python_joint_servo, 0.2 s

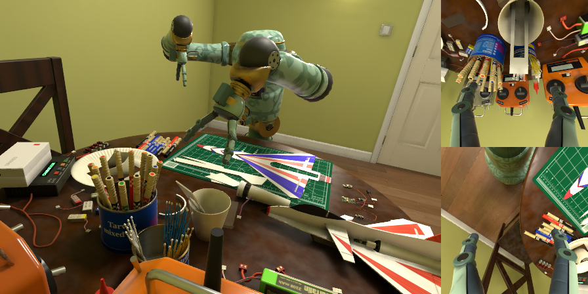R joints 97 15 -67 105 94 -112 0, 357 20 178, 0 0 -100, 0 100 0, 83, tips 0 -50 96, 0 49 97. L joints 88 78 -59 61 -103 68 91, 460 574 180, 57 22 -79, -35 94 0, 83, tips 0 50 96, 0 -49 97. Torso joints 243. Camera 600 950 358, -37 -84 -40, -92 37 8
right.servo_j([1.688, 0.257, -1.174, 1.827, 1.633, -1.955, 0.002])
right.gripper.move(0.083)
right.move_thumb(0.000, -0.050, 0.096)
right.move_index(0.000, 0.049, 0.097)
left.servo_j([1.529, 1.362, -1.027, 1.057, -1.796, 1.189, 1.585])
left.gripper.move(0.083)
left.move_thumb(0.000, 0.050, 0.096)
left.move_index(0.000, -0.049, 0.097)
torso.move(0.243)

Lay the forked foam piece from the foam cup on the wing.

left.servo_j([1.512, 1.362, -1.030, 1.052, -1.788, 1.169, 1.583])
left.gripper.move(0.072)
left.move_thumb(0.000, 0.041, 0.094)
left.move_index(0.000, -0.039, 0.094)
